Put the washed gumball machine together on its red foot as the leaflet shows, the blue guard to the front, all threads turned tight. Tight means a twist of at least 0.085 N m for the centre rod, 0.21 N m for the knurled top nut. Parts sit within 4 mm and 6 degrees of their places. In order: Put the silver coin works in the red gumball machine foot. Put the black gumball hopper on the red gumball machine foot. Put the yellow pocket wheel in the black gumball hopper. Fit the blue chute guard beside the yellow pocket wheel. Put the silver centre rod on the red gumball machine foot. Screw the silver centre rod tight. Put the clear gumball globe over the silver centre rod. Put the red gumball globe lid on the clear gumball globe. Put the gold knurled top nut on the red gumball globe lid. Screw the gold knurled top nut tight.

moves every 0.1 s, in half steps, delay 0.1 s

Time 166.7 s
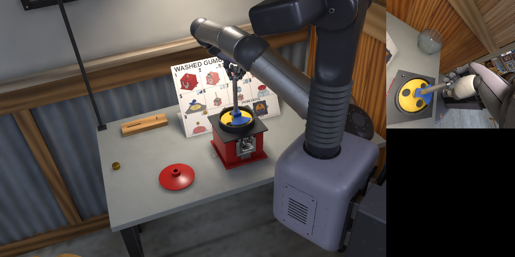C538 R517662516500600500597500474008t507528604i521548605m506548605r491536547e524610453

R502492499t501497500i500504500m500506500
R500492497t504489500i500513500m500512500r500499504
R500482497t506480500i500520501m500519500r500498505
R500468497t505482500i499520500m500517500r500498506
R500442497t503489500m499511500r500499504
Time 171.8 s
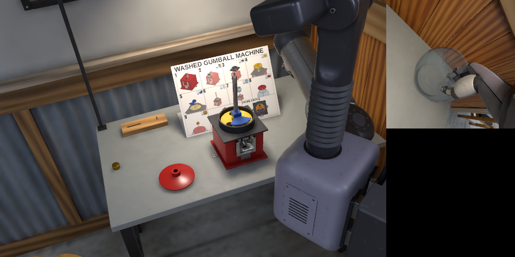C538 R592705533500600500598500517007t513530604i520548606m505551605r491534556e551613472

Rt500502499i500498499m500498499
Rt501508497i499494498m500495498r500500498
Rt501509497i499492498m500494498
Rt501508497r500500497
Rt501509497
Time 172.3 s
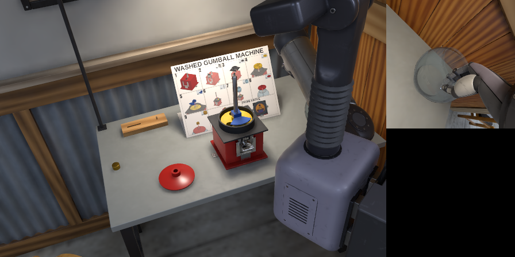C538 R592705533500600500598500517002t513533604i520546605m505548604r491534554e551613472

Rt501511495i498493497m500496498r500500498
Rt501514494i498491496m500495497r500500498
Rr500500498
Rt502513495i498492497m499494498r500500498
Rr500500498
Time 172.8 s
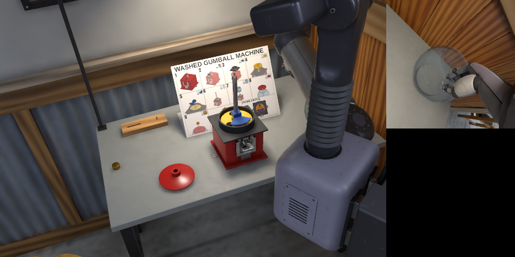C538 R592705533500600500599500517000t512534603i520545605m506548604r491534551e552613472

Rr500501498
hold
hold
Rm500494497r500501498
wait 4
R498480497500500497500
